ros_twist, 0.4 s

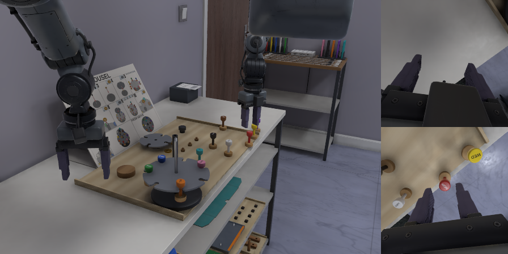R 162 -435 922, 0 0 -100, -64 -77 0, 41. L 427 208 1001, 0 0 -100, -92 -40 0, 82. Base. Camera -46 821 1420, 31 -87 -38, -94 -34 0

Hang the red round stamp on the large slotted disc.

right_twist: {linear: {x: -0.001, y: -0.001, z: -0.043}, angular: {x: 0.00, y: 0.00, z: 0.00}}
right_gripper: {position: 0.041}
left_twist: {linear: {x: 0.000, y: 0.000, z: 0.000}, angular: {x: 0.00, y: 0.00, z: 0.00}}
left_gripper: {position: 0.082}
cmd_vel: {linear: {x: 0.000, y: 0.000}, angular: {z: 0.000}}
